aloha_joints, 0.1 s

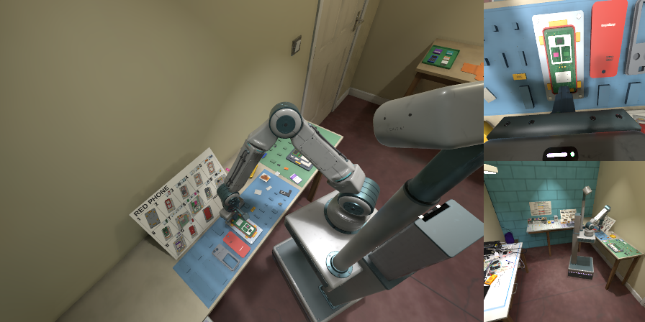R joints -30 46 37 113 -45 38 73, 298 402 37, 0 -1 -100, -40 91 0, 0. Torso joints 531. Base. Camera -121 480 985, 58 -21 -79, -43 -90 -8
[-0.530, 0.797, 0.648, 1.965, -0.784, 0.658, 1.273, 0.00, 0.531, 0.000, 0.000, 0.000]

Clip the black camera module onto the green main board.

[-0.467, 0.748, 0.684, 1.986, -0.747, 0.684, 1.215, 0.30, 0.531, 0.000, 0.000, 0.000]
